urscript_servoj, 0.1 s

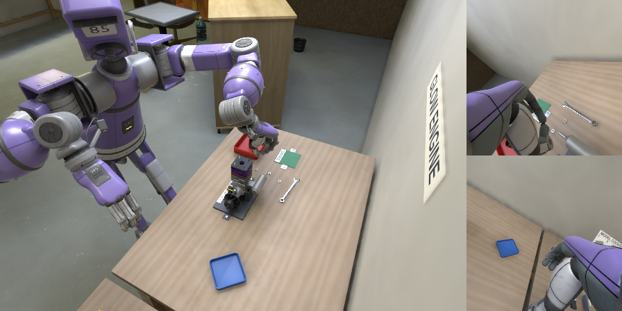R joints 122 80 -75 132 76 -83 53, 428 -272 262, 0 0 -100, 100 -1 0, 69, tips 15 5 125, 21 89 125, 4 89 126, -12 89 122. L joints 126 31 -101 97 72 -109 133, 536 171 180, 1 -1 -100, -33 -94 1, 1, tips 17 -34 106, 19 -55 108, 7 -45 63, -10 -43 56. Torso joints 442. Base. Camera 876 -425 796, -46 58 -68, 79 61 -1
servoj([2.1239, 1.3969, -1.3058, 2.3084, 1.3350, -1.4508, 0.9193]) # right
rq_move(72) # right
set_thumb([0.015, 0.005, 0.125]) # right
set_index([0.021, 0.089, 0.125]) # right
set_middle([0.004, 0.089, 0.126]) # right
set_ring([-0.012, 0.089, 0.122]) # right
servoj([2.1967, 0.5331, -1.7691, 1.6979, 1.2641, -1.9041, 2.3244]) # left
rq_move(254) # left
set_thumb([0.017, -0.034, 0.106]) # left
set_index([0.019, -0.055, 0.108]) # left
set_middle([0.007, -0.045, 0.063]) # left
set_ring([-0.010, -0.043, 0.056]) # left
set_torso([0.442])
set_base([0.000, 0.000, 0.0000])

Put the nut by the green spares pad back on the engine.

servoj([2.1260, 1.3963, -1.3029, 2.3095, 1.3372, -1.4528, 0.9207]) # right
rq_move(71) # right
set_ring([-0.012, 0.088, 0.122]) # right
servoj([2.2777, 0.3137, -1.8870, 1.4886, 1.5860, -1.9552, 2.6869]) # left
set_thumb([0.018, -0.041, 0.104]) # left
set_index([0.020, -0.048, 0.104]) # left
